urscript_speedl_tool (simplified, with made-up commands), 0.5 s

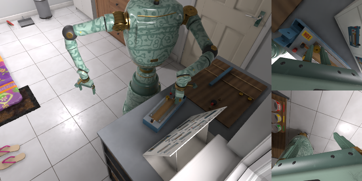R -354 1116 1016, 0 100 0, -94 0 34, 110. L 291 908 761, 1 100 0, -18 0 -98, 23. Base. Camera 1798, 2 73 68, 100 -3 0

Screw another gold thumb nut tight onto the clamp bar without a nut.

right: speedl(in_tool([0.000, 0.000, 0.000, 0.00, 0.00, 0.00]), a=5)
right: rq_move(0)
left: speedl(in_tool([0.002, -0.001, 0.018, -0.01, -0.01, -0.02]), a=5)
left: rq_move(255)
set_base([0.000, 0.000, 0.000])
